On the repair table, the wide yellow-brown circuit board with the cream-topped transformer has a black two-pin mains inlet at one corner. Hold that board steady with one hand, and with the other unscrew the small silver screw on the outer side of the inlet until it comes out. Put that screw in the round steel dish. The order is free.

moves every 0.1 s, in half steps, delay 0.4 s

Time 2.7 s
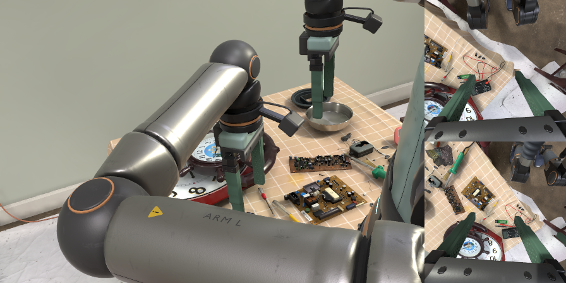C532 R545602430500600500456500410080e607560460 L504615382500600500456500410080e472563318

hold
R500504500 L500504500
R500512500e500512500 L500512500e500512500
R500524500e500526500 L500524500e500526500
R500536500e500536500 L500536500e500536500
R500544500e502540501 L500544500e500542500
R500554500e503544499 L500554500e500548500
R500552500e503546499 L500552500e500548500
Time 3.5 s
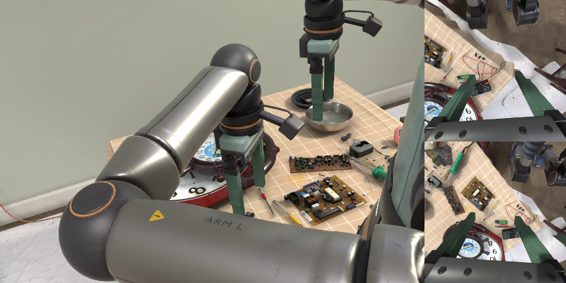C532 R545605430500600500456500410080e607563460 L504618382500600500456500410080e472566318

R500544500e500546500 L500544500e500544500
R500544500e500546500 L500544500e500544500
R500544500e500544500 L500544500e500544500
R500542500e500542500 L500542500e500544500
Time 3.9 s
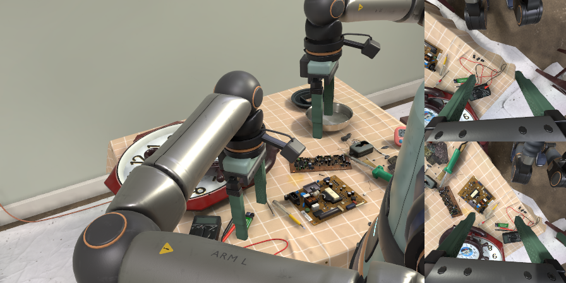C532 R545616430500600500456500410080e607572460 L504629382500600500456500410080e472576318

R500540500e500542500 L500540500e500542500
R500540500e500542500 L500540500e500540500
R500540500e500540500 L500540500e500540500
R500538500e500538500 L500538500e500538500
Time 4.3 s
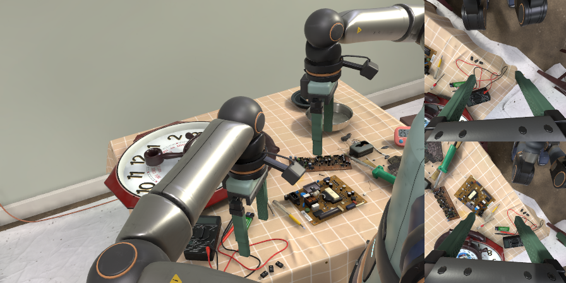C532 R545625430500600500456500410080e607582460 L504638382500600500456500410080e472586318

R500534500e500536500 L500534500e500536500
R500534500e500538500 L500536500e500536500
R500536500e500536500 L500538500e500536500
R500536500e500536500 L500536500e500536500
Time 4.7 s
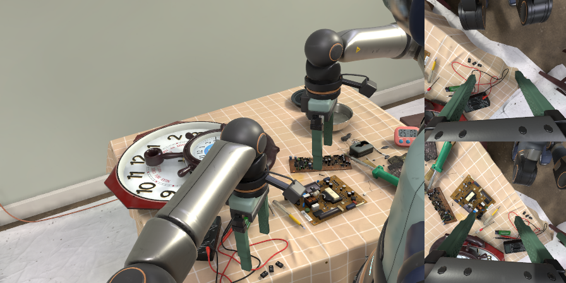C532 R545634430500600500456500410080e607591460 L504647382500600500456500410080e472595318

R500530500e498534499 L500528500e498532499
R500520500e497530501 L500518500e500524500
hold
hold
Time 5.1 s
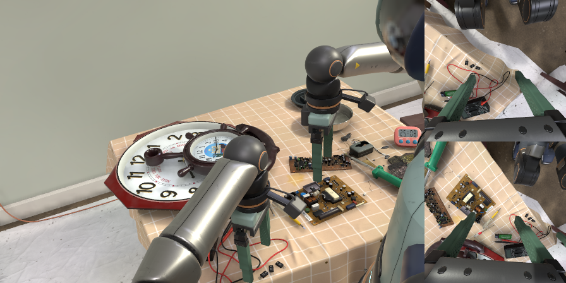C532 R545642430500600500456500410080e607599460 L504655382500600500456500410080e472603318

hold
hold
hold
R494506504500506500460 L504502506510522497500
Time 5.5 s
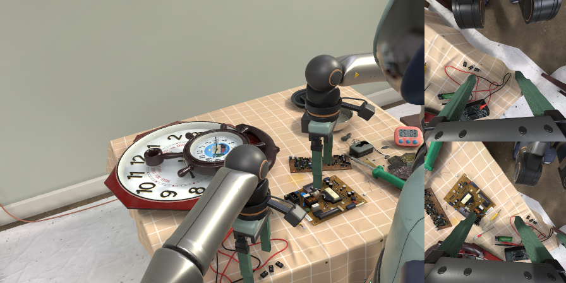C532 R545644430500600500456500410080e607603460 L504657382500600500456500410080e472606318

R488512510500510500460 L509500512521544495500
R483514513500514500460 L510498514532560494500
R480516514500516500460 L513498517539572497500
R478518515500518500464 L514498520544576501500
R475520517500520500500 L514496520547578506500
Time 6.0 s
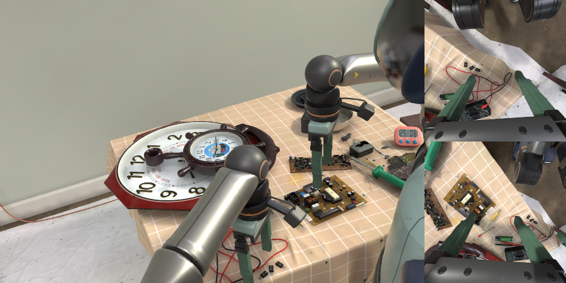C532 R544645431500600500453500411069e606603460 L504657383502600505446505416080e471607315

R472522518500520500500 L515496518548576513500
R471524521500522500500 L515494518553574519500
R471524521500524500500 L515494518555568524500
R469524521502526501500 L513492517558566529500e498526442
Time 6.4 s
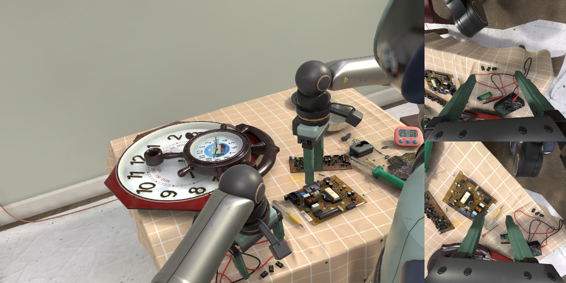C532 R540649434500600500443500418033e603605461 L507657387512594531412524460080e467614303

R469526521502524501500 L513492517558562534500
R471528521500524500500 L513490517560558539500
R472528520500522500500 L513490517561552543500
R474528518500520500500 L514490515562546546500
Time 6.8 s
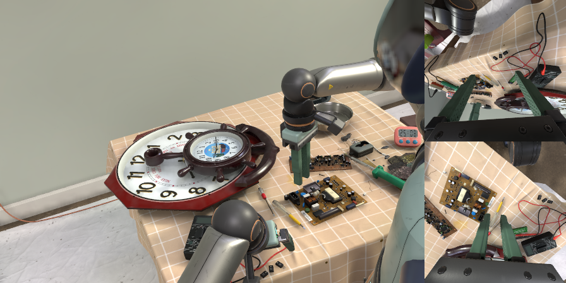C532 R533654438500600500429500429020e598608461 L510655391522579558403512520080e467621291

R479530516502518501500 L514490515565542549500
R483530511501514503500 L512488515568538552500
R489528507499508502500 L510488514568530554500
R495528502e500502500 L510488512567524556500
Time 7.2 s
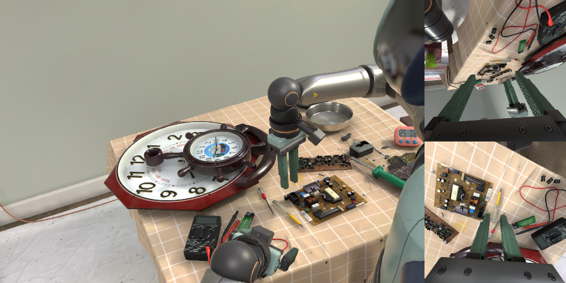C532 R527660443501600500418500443020e594611461 L512653395529556578423466553080e468627281

R497526501 L510488512563518555500
R499522502 L509488510558510551500
R502518501 L510490508547506540500
R501512498 L505494504534502529500
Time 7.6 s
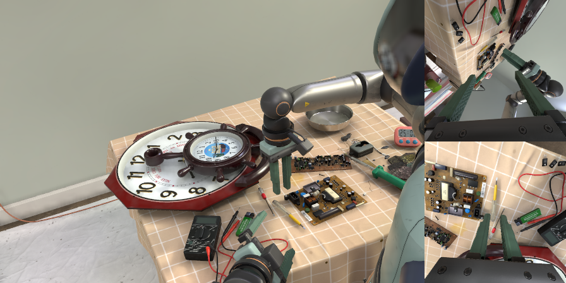C532 R524666445500600500413500450020e592612461 L515651398534527590461417540080e470631276

R500508500 L501496503518500515500
hold
hold
L500502500500500500500
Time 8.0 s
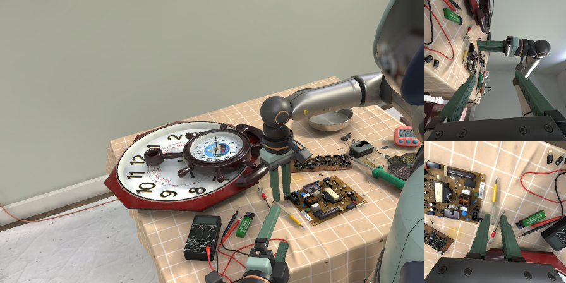C532 R523671445500600500413500450020e593613461 L517649400536503593496400505080e475640275

hold
R500502500
R504516501500502500500
R508534503
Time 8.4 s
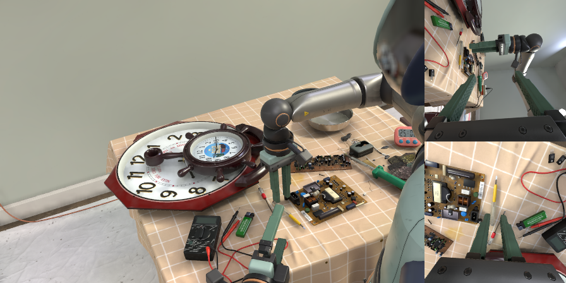C532 R523671445500600500413500450020e593613461 L517649400536500593500400500080e476641275

R506542502
R503542503
R502538501
R500530500
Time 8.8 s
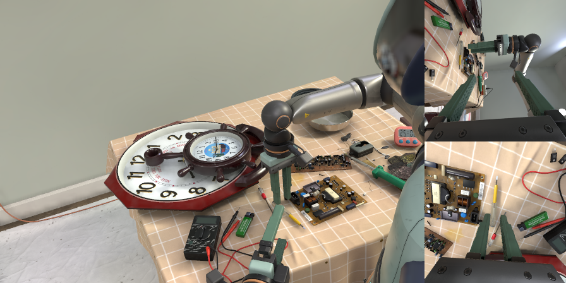C532 R524675446500600500413500451020e594614461 L517649400536500593500400500080e476641275

R498516499
hold
hold
R500500500500500500480 L500500500500500500460
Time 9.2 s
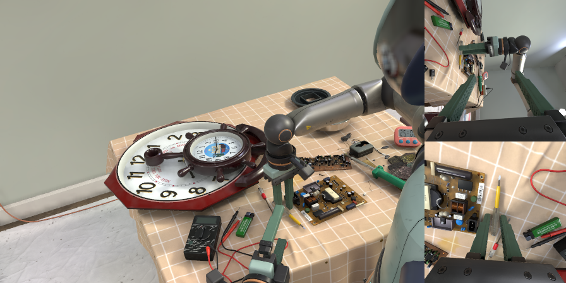C532 R525683446500600500413500451020e594616461 L517649400536500593500400500080e476641275

L500500500500500500460
L500500500500500500460
L500500500500500500467
hold
hold
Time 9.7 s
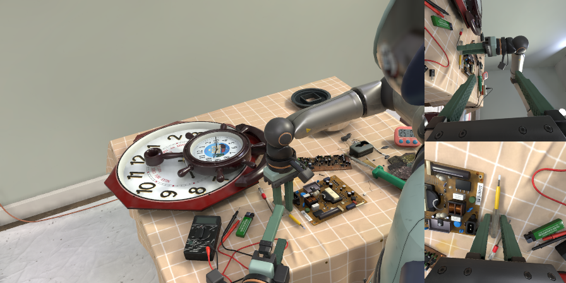C532 R525684446500600500413500451015e594616461 L517649400536500593500400500074e476641275

hold
hold
R500496500 L501500503
R500468500 L505506510
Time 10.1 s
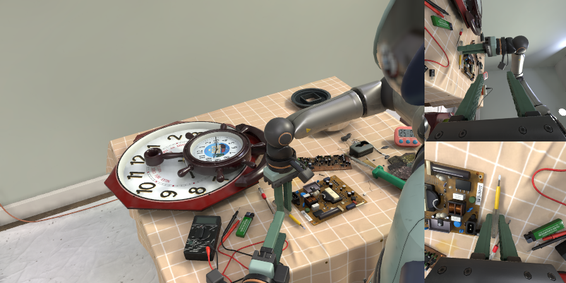C532 R525684446500600500413500451012e594616461 L517649400536500593500400500038e476641275

R495436496500494500500 L508514520
R476416477500474500500 L510520527
R458414457500452500500 L513520530
R443428441500434500500 L511520527
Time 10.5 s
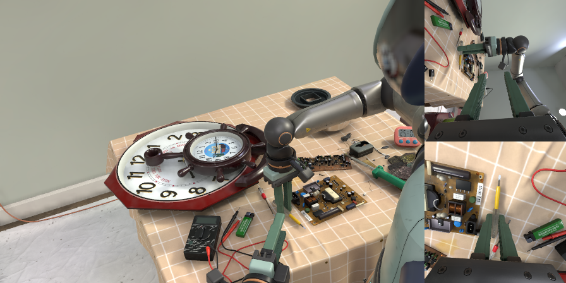C532 R525681446500600500413500451012e594616461 L517649401536500593500400500036e476642276

R436448435500426500500 L510518525
R444464444500436500500e419490490 L507516522
R459476460500454500500e442490490 L507512517
R478488477500476500500
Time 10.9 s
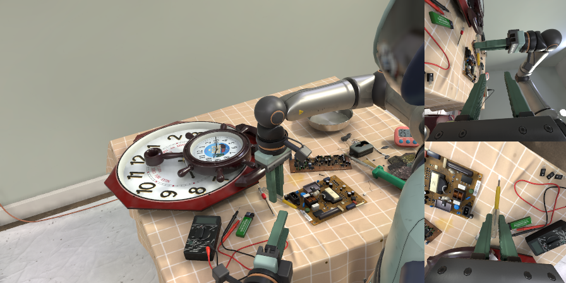C532 R516664437500600500433500426012e583614461 L519654407536500593500400500036e478646282

R494496494500492500500 L502502501
R500500500
L500500500
L499500502500500500488
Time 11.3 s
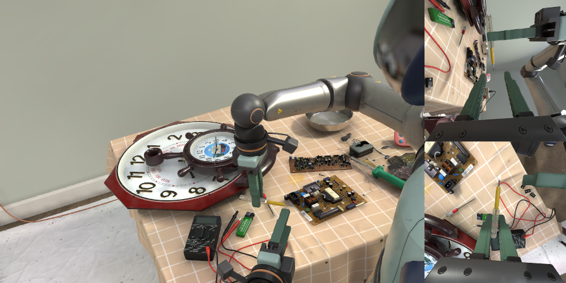C532 R507658428500600500464500407012e569613459 L521656410536500593500400500036e480648286

L504500512
L509500522
L511500529
L513500534
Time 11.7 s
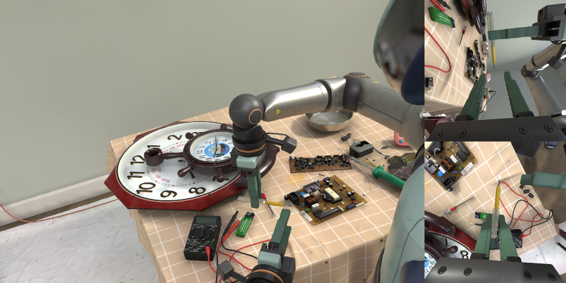C532 R507658428500600500465500406012e569613459 L521656410536500593500400500033e480648286

L514502537
L513502534
L511500527
L508500520
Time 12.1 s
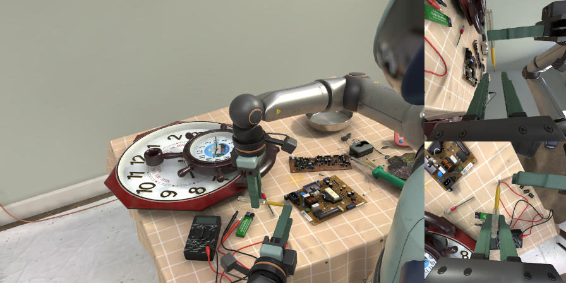C532 R507658428500600500465500406012e569613459 L523656417536500593500400500024e482649292

L503500510
hold
L500500500
hold
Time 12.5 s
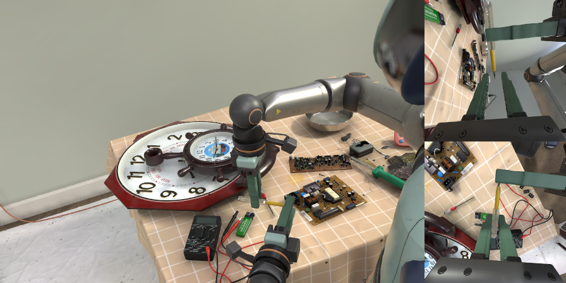C532 R507658428500600500465500406012e569613459 L525657423536500593500400500024e484650298

L500500500500500500476
hold
hold
hold
hold
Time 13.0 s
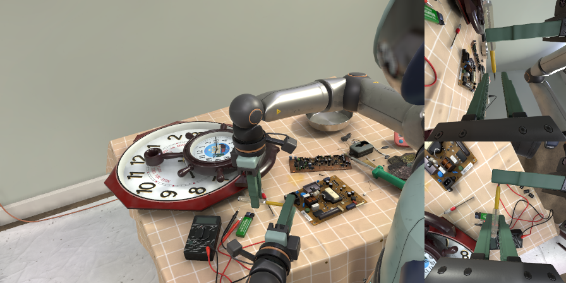C532 R507658428500600500465500406012e569613459 L525657423536500593500400500021e484650299

hold
hold
hold
R500500500500500500530
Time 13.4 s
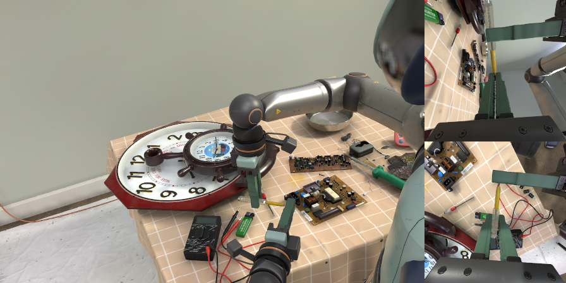C532 R507658428500600500465500407012e569613459 L525657423536500593500400500002e484650299

hold
hold
hold
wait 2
R500492500
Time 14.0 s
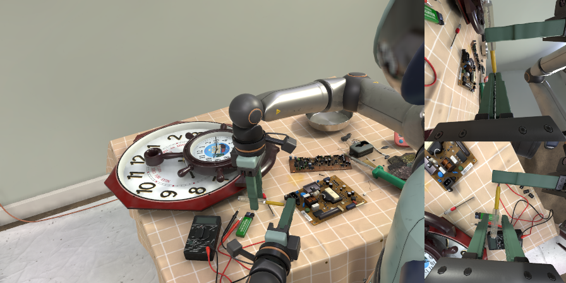C532 R507658428500600500465500407034e569613459 L525656423536500593500400500002e484650299

R500474500
R499458502500508500500e497474503
R499446502500518500500e495460502
R500438500502528501500e495448502 L500500500506500513500
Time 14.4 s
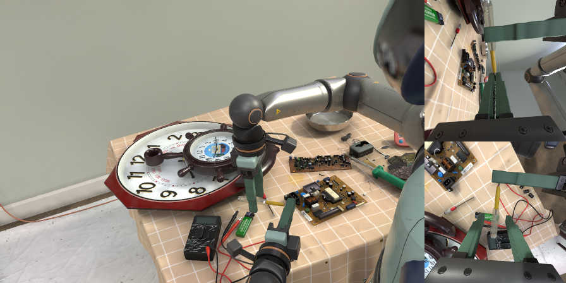C532 R507657428500600500465500407042e569612459 L525656423536500593500400500002e484650299

R500430500502534501500e497436501 L500500500516500538500e502504501
R502428501500538500500e497432497 L500500500526500563500
R502424501500542500500e501436496 L500498500534500582500
R507432498500548500500e506438494 L500500500536500594500
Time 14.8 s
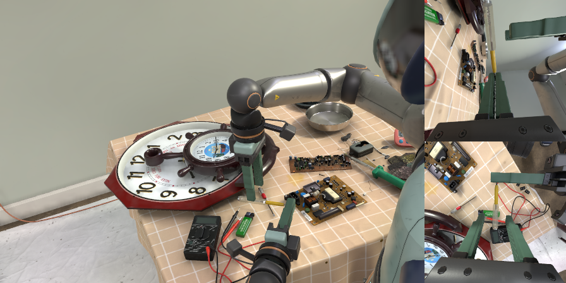C532 R507646428500600500453500412042e568604459 L525656423536500593504400498002e484650299

R517446493500558500500e512454496 L500500500540500597500
R527462489500564500500e517474500 L500500500538500594500
R534478487500566500500e521484501 L500502500536500589500
R536486488500568500500 L502500501532500577500
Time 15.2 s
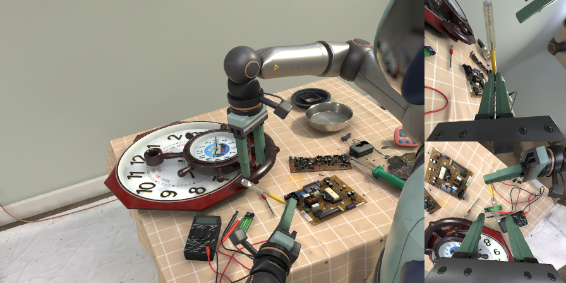C532 R508630428500600500428500431042e569590458 L525657423536500593558422478002e484651299

R536490488500568500500 L502500501523500559500
R537490486500566500500 L500500500514500537500
R535490485500562500500
R530490487500558500500 L498500499501500503500
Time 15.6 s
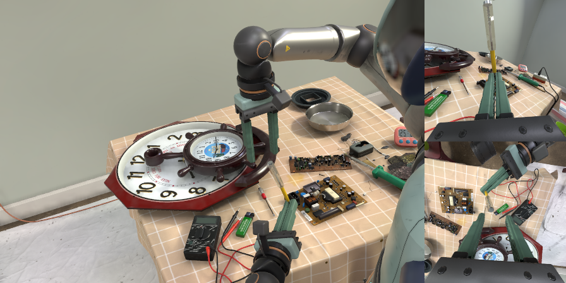C532 R515624425500600500403500474042e574586459 L525657423536500593592482465002e485652298

R527492490498550499500 L500500500
R519508494498534499500
R510532497500516500500
R503554499e508514503
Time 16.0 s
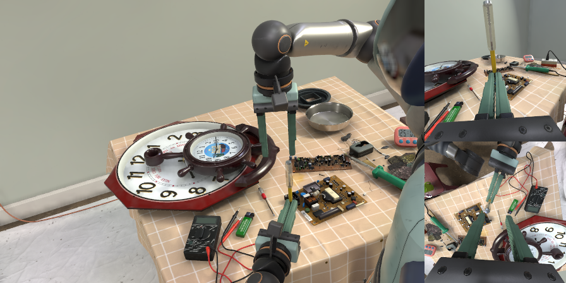C532 R523622422499600500402499521042e579585459 L525657423536500593593500464002e485652298

R500562500
R500560500
R500548500
R501530498
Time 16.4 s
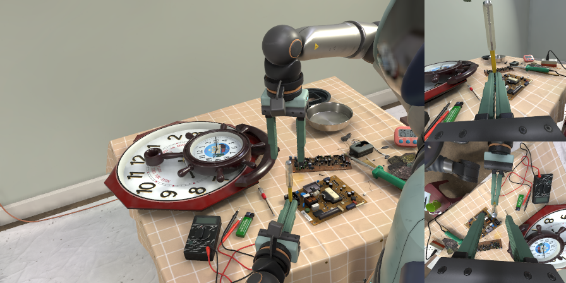C532 R525628421500600500407500536042e581587460 L525657423536500593593500464002e485652298

hold
R500504500
hold
hold
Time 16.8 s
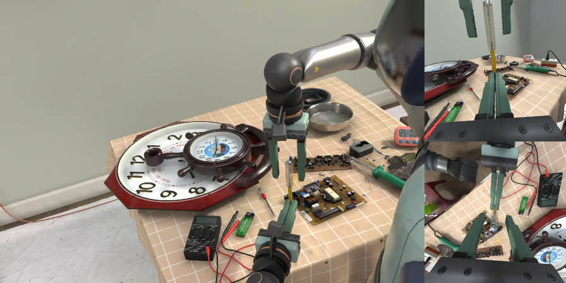C532 R525638421500600500407500536042e582590461 L525657423536500593593500464002e485652298

R501512498500500500486
R501528496
R501540496
R501546496
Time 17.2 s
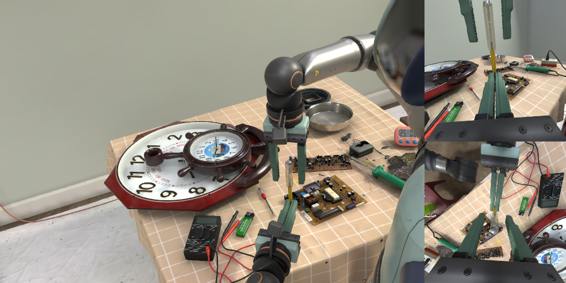C532 R525639421500600500407500536042e583591461 L525657423536500593593500464002e485652298

R499544496
R501540498
R500530500
R500522500
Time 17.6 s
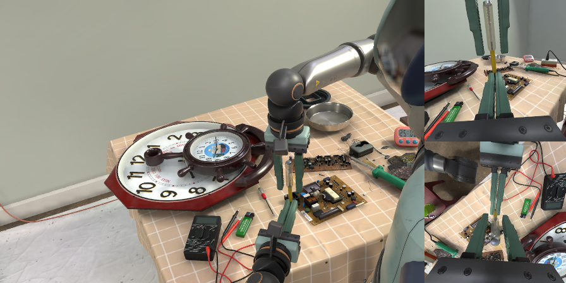C532 R525647420500600500407500536028e583594461 L525657423536500593593500464002e485652298

R500512500
hold
hold
R500502500498500499472
